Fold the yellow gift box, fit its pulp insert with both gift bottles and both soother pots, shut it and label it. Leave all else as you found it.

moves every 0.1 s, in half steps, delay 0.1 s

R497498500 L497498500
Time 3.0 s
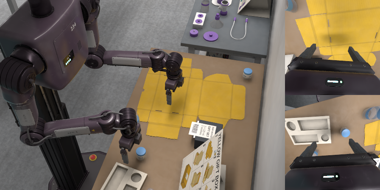C548 R469827466500600500539500592110e379778458 L517833548500600500539500592110e428778562

R497480500
R497450500
R498430499
R498426499
R497446500
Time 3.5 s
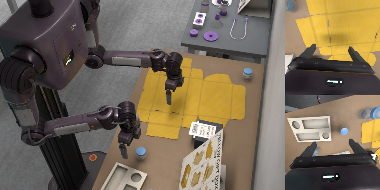C548 R469816465500600500539500592110e380778458 L517833548500600500539500592110e428778562

R497476500
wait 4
R497498500
hold
hold
hold
B500503501
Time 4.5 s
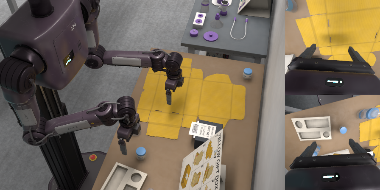C548 R469811466500600500539500592110e381778459 L517833548500600500539500592110e428778562

B499509503
B497518506
R498498506 B496527508
B495535511
B494543514
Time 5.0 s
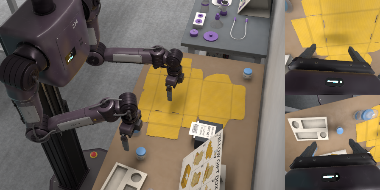C548 R471811473500600500537500593110e384778466 L518833556500600501537499593110e429778569

B492549515
B492553516
B491556518
B491558519
B491559519
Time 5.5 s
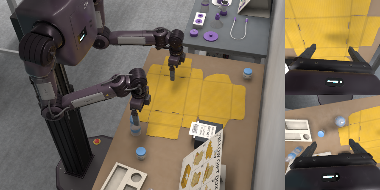C548 R480811505500600500532500595110e393778492 L522833591500600500532500595110e432778598

B491558519
B492556518
B492552516
B493548515
B494542513
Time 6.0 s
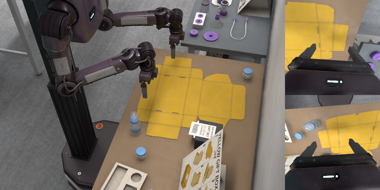C548 R488811543500600500525500597110e402778523 L524833632500600500525500597110e433778632

B495535511
L498498496 B496527509
B498518506
B499508503
hold
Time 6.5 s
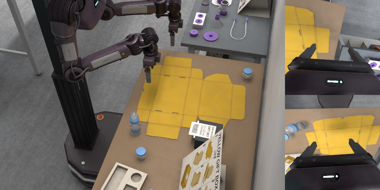C548 R491811565500600500521500598110e406778541 L524833654500600500521500598110e433778651

hold
hold
hold
hold
hold
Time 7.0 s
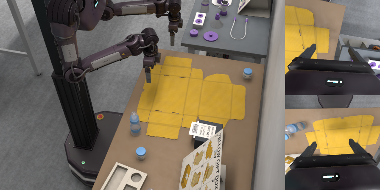C548 R491811564500600500521500598110e407778541 L524833653500600500521500598110e433778651

hold
hold
hold
R500498500
R509494502500498494500
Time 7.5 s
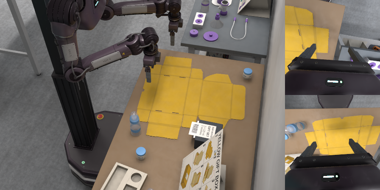C548 R491811564500600500521500598110e407778541 L524833654500600500521500598110e433778651

R526486507496496486500
R543476511493494478500
R558468516494490471500e534498474
R570460524495486463500e539496470
R575450536494484458500e547494461
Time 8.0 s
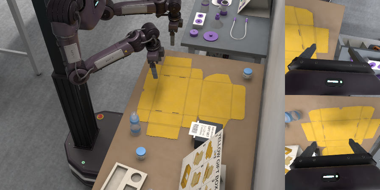C548 R501806567515599496516501599110e412778536 L524833654500600500521500598110e433778651

R574442549495480454500e555488452
R569440561500474452500
R556442570503468454500
R538450575506464460500e561468439
R516464575508460467500e562458438
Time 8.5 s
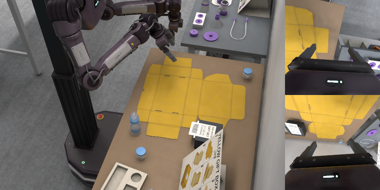C548 R521792581555584501495502600110e428773522 L524833654500600500521500598110e433778651

R495484567507458477500e561450434
R475506550505458488500e554442433
R458530527504460501500e547436435
R442548500501464514500e541428435
R433562468495472524500e536424438
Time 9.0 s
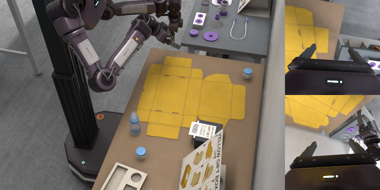C548 R519790597563572528459500591110e444758504 L524833654500600500521500598110e433778651

R429566438492480533500e527422441
R429566414490488539500e518422446
R428558397484498542500e512424452
R429546387482506542500e506430460
R430534386483512541500e499436465
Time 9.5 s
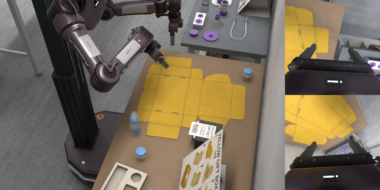C548 R500807579534589529447492584110e450737488 L524833654500600500521500598110e433778651

R433524391483516538500e497442470
R441514403484518534500e496452478
R449504418485518529500e495462482
R459500435487516524500e496472489
R469498454491512516500e497478492
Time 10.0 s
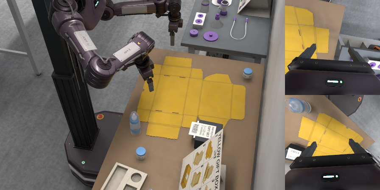C548 R484813551505599513463490592110e447723480 L524833654500600500521500598110e433778651

R480498472495508509500e498486496
R489498488498502506500
hold
hold
hold
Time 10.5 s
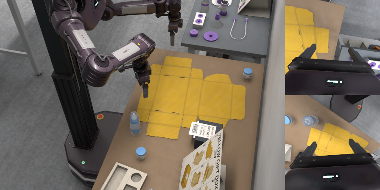C548 R480813543497600508469491595110e446719478 L524833654500600500521500598110e433778651

hold
R497500503
hold
R497498503
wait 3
L500498500
L510496498501506496500
L524490491504512490500
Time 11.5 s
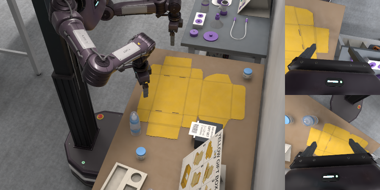C548 R480813544497600508469491595110e447719478 L524833654500600500521500598110e433778651

L539484483503520484500
L551480475503528479500
L559474464504536474500
L565468450504542471500e530496529
L566464433502550467500e538494536
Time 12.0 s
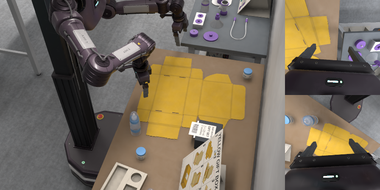C548 R480813544497600508469491595110e447719478 L536829648516599502542492590110e437778655

L557464417501558466500e536492537
L540464402498566469500e538490539
L518468391497574473500e543486543
L488478386494580479500e544484547
L454490385492584488500e547478549
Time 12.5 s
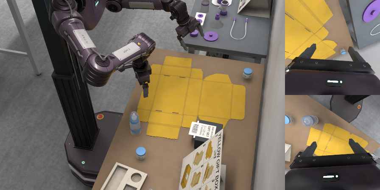C548 R480813544497600508469491595110e447719478 L549819623541590485580473554110e447775666

L422494395490582496500e553472552
L410486411489564506500e561466548
L427468425488536511500e569460539
L454448431486510509500e574454530
L470438437485490511500e572452524
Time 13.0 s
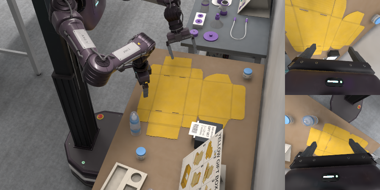C548 R480813544497600508469491595110e447719478 L532815596524586455596473500110e461767680

L471440445485482514500e568450520
L466450457487480515500e562446520
L458462472490478518500e554444521
L454474486492476522500e548442521
L449488501496476526500e544440523
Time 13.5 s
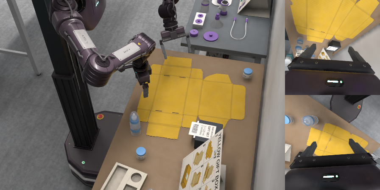C548 R480813544497600508469491595110e447719478 L523801583521584449597486518110e478753687

L448502521502476528500e538440520
L448516542509478526500e533438521
L452530561517480526500e527442521
L460534576521480524500e521446516
L466532584526478522500e518450516
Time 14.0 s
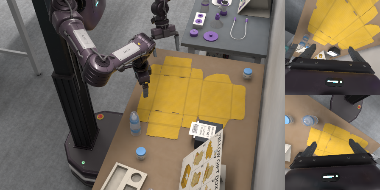C548 R480813544497600508469491595110e447719478 L510804591511590458592508539110e487737693

L470530588525478520500e514452515
L473524585524478518500e509458514
L477518581521478516500e505462512
L479514575521480513500e505464512
L480510565518482510500e505472504
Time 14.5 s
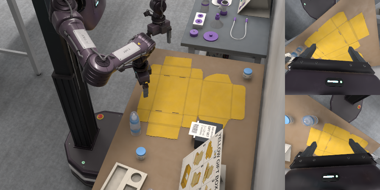C548 R480813544497600508469491595110e447719478 L502812614500598480579512560110e489724698

L484506555516482509500e502480507
L486504543512486508500e500484506
L489502533509490505500e502486501
L493502520506492502500e503492500
L496500510
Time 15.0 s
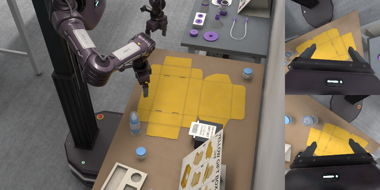C548 R480813544497600508469491595110e447719478 L499814628495600492568509573110e489718701

hold
hold
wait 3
L496498499
hold
hold
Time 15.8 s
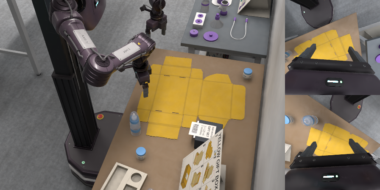C548 R480813544497600508469491595110e447719478 L498814629494600493567509574110e489718701

hold
R499500502500520500500 L497498500502480501480
R500500500500540500500 L497498500502462501460
R498498499501546498500 L497500500501456498500
R498498499500546497500 L497500500501454498460
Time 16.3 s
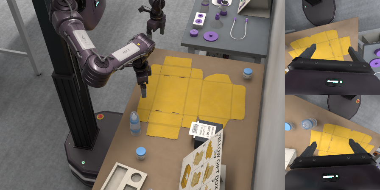C548 R480813544499600509488491599110e446720478 L498814629495600493552509585110e489718702

R497500500498544499500 L497498500500454500500
R499500502500542500500 L499498502500458500460
R500498500500526500500 L499498502500474500470
hold
hold
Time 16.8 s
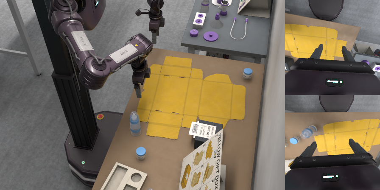C548 R480813544502600508521492597110e444722477 L498813629498600492520508598057e487719703

L498500499
hold
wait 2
R497502500 L497502500
R497512500e503506500 L497510500e503506497
R497524500e504520501 L499524502e504520498
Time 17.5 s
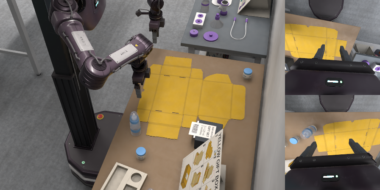C548 R480813544502600508521491597110e444722477 L498814629498600492521508597050e487720703

R499534502e503536500 L499536502e501536498
R499544502e502542501 L497544500e501542498
R498544499e502540501 L497544500e503540497
R497544500e500540500 L497542500e503542497
R497536500e500538500 L498536499e501538498
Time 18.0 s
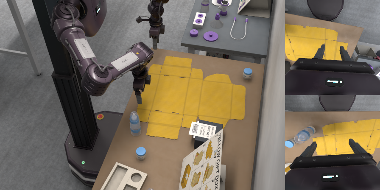C548 R480825544502600508521492597110e444731477 L498825629498600492521508597050e487728703

R497532500e502534501 L497532500e501534498
R499528502e503532500 L499528502e501532498
R499532502e503534500 L499532502e501534498
R499534502e502536501 L498534499e501536498
R498532499e500532500 L497532500e501532498
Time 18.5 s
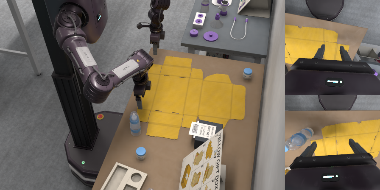C548 R480834544502600508521492597110e444740478 L498835629498600492521508597050e487738703

R498530499e501530498 L497528500e503530500
R497532500e503534500 L499532502e503534500
R497536500e503538500 L497536500e501540498
R499538502e500540500 L498538499e501540498
R499534502e500536500 L498534499e501536498
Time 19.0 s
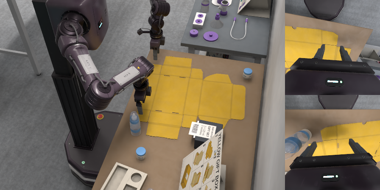C548 R480844544502600508521492597110e444750477 L498844629498600492521508597050e487748703

R497530500e503530500 L499530502e501532498
R498526499e501530498 L499526502e503530500
R497518500e501528498 L497518500e503528500
L497508500
hold
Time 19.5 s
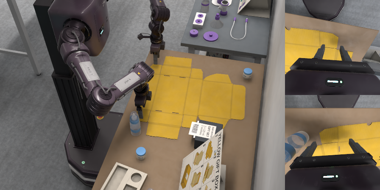C548 R480851544502600508521491597110e444759477 L498852629498600492521508597050e487757703

R500500500
hold
hold
R500538500 L498538499498500499500
R499570502502500501500 L498572496
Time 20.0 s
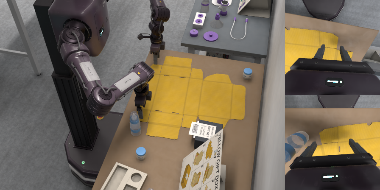C548 R480852544502600508521491597110e444759477 L498853629498600492521508597050e487757703

R497560503 L497560497
R499532502 L497532497
R497512503 L496512499
hold
hold
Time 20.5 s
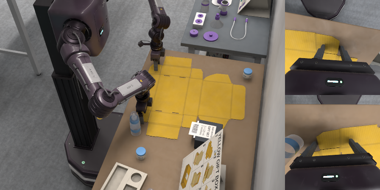C548 R480863544502600508521492597110e445765480 L498863628499600492521508597050e488762700

R497502503 L497502497
R499500507 L495500493
R499498513 L494500489
R500498516 L495498485
R499490510 L495492488
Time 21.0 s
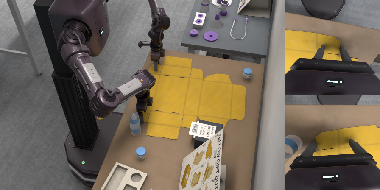C548 R480863546501600508521492597110e446765480 L498863627498600492521508597051e488763700

R501480508 L495480490497500500497
R502462513505500497500 L493462486494500500500
R501452517 L495454485492500501500
R499474504507500498500 L498476496490500502500
R495508488e482492487 L502506513490500502500
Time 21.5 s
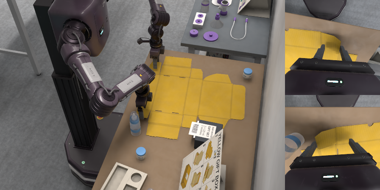C548 R481855547502600509521491597110e446763479 L497856626498600490521510597050e488761701

R495530485 L502526515489500501500e480494523
R498534493 L501532508490500502500
R499520504 L498520496
R502498515503500500496 L493500483497500500500
R501468520507500498500 L494470479496500499500
